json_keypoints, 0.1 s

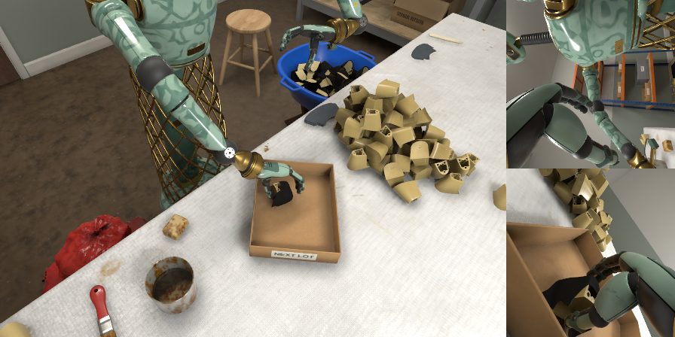R 544 -67 36, 31 9 -95, 55 80 26, 58, tips 13 4 105, 18 75 105, 3 75 106. L 366 143 249, 18 -86 -48, 68 46 -57, 69, tips 12 2 104, 18 -80 106, 3 -80 105. Camera 852 -473 716, -47 45 -76, 69 72 0
{"right": {"points": [506.8, -77.7, 150.1, 522.2, -97.8, 26.4, 565.1, -35.5, 46.4], "thumb": [12.7, 3.7, 104.6], "index": [18.2, 74.5, 105.5], "middle": [3.1, 74.5, 105.6]}, "left": {"points": [344.9, 245.4, 307.5, 396.5, 163.1, 224.3, 336.0, 122.1, 274.6], "thumb": [12.3, 1.6, 104.5], "index": [17.8, -79.8, 105.6], "middle": [3.4, -79.8, 105.3]}}

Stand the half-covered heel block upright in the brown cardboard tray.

{"right": {"points": [507.2, -79.1, 161.1, 521.3, -101.2, 36.8, 567.0, -34.7, 58.1], "thumb": [12.7, -0.3, 104.6], "index": [18.2, 78.6, 105.5], "middle": [3.1, 78.5, 105.6]}, "left": {"points": [345.2, 245.3, 307.4, 396.9, 163.0, 224.2, 336.3, 122.0, 274.5], "thumb": [12.4, 1.4, 104.5], "index": [17.7, -80.0, 105.6], "middle": [3.5, -80.0, 105.3]}}
